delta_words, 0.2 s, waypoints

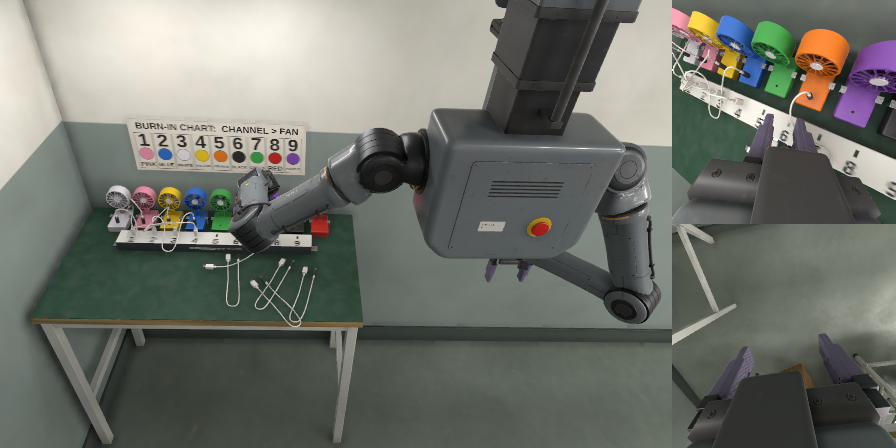R 589 1007 1022, 0 100 0, 100 0 7, 94. L -253 989 1250, -45 82 36, 89 38 24, 30. Base. Camera 1133, 4 63 77, 100 -7 0

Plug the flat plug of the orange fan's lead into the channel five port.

R right 0 L left 9 up 1 near 9 tipnear 4 cw 5 tipleft 5
